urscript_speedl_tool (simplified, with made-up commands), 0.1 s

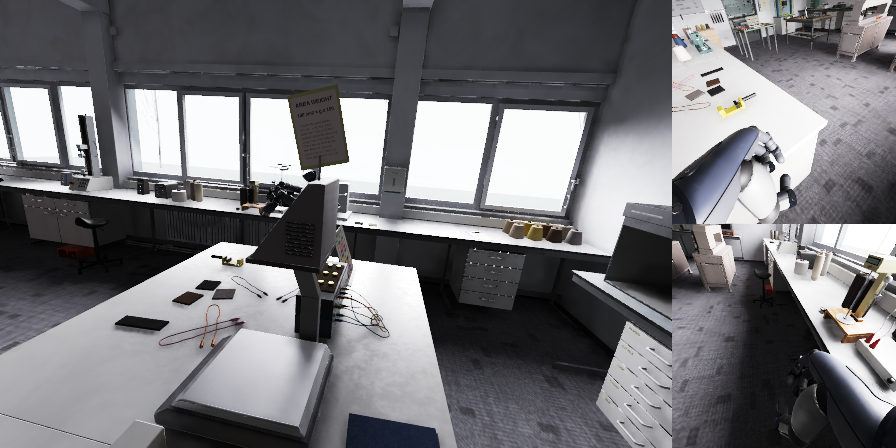R -673 538 2911, -23 88 -42, -77 10 63, 6, tips 17 32 107, 18 63 108, 6 43 74, -10 40 66, -21 39 60. L -541 539 2200, -37 88 31, 49 -10 87, 7, tips 17 -31 106, 18 -63 108, 7 -44 74, -10 -40 66, -21 -39 60. Base. Camera 761, 2 25 97, 100 -7 0

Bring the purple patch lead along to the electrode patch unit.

right: speedl(in_tool([0.001, -0.001, 0.009, 0.00, 0.00, 0.00]), a=5)
right: rq_move(237)
right: set_thumb([0.000, 0.000, 0.000])
right: set_index([0.000, 0.000, 0.000])
right: set_middle([0.000, 0.000, 0.000])
right: set_ring([0.000, 0.000, 0.000])
right: set_little([0.000, 0.000, 0.000])
left: speedl(in_tool([-0.003, 0.005, -0.005, 0.00, 0.00, 0.00]), a=5)
left: rq_move(235)
left: set_thumb([0.000, 0.000, 0.000])
left: set_index([0.000, 0.000, 0.000])
left: set_middle([0.000, 0.000, 0.000])
left: set_ring([0.000, 0.000, 0.000])
left: set_little([0.000, 0.000, 0.000])
set_base([0.246, 0.006, 0.53])
